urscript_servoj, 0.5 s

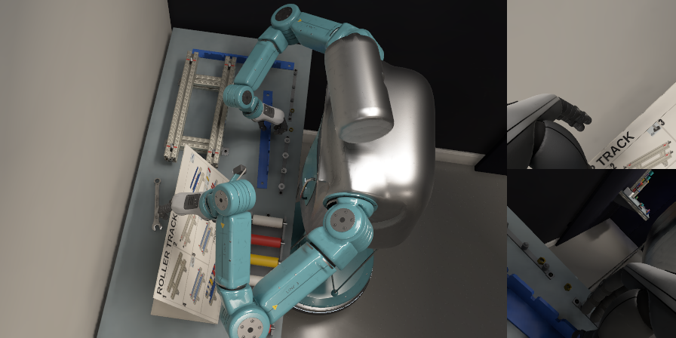R joints 57 43 -80 114 91 -101 -112, 263 -195 847, 0 0 -100, -100 -7 0, 22, tips 15 28 124, 21 65 125, 4 65 125. L joints 71 49 -32 134 64 -115 59, 419 236 1142, 0 0 -100, -100 0 0, 96, tips 15 12 123, 21 -106 124, 4 -106 125. Torso joints 328. Base. Camera 262 657 2365, 2 -42 -91, -99 -14 4
servoj([0.9963, 0.7454, -1.3983, 1.9918, 1.5869, -1.7554, -1.9547]) # right
rq_move(197) # right
set_thumb([0.015, 0.028, 0.124]) # right
set_index([0.021, 0.065, 0.125]) # right
set_middle([0.004, 0.065, 0.125]) # right
servoj([1.2342, 0.8600, -0.5600, 2.3461, 1.1237, -2.0141, 1.0381]) # left
rq_move(0) # left
set_thumb([0.015, 0.012, 0.123]) # left
set_index([0.021, -0.106, 0.124]) # left
set_middle([0.004, -0.106, 0.125]) # left
set_torso([0.328])
set_base([0.000, 0.000, 0.0000])

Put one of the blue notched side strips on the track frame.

servoj([0.9813, 0.7440, -1.4074, 1.9790, 1.5648, -1.7442, -1.9721]) # right
rq_move(194) # right
set_thumb([0.015, 0.028, 0.125]) # right
set_index([0.021, 0.066, 0.125]) # right
set_middle([0.003, 0.066, 0.125]) # right
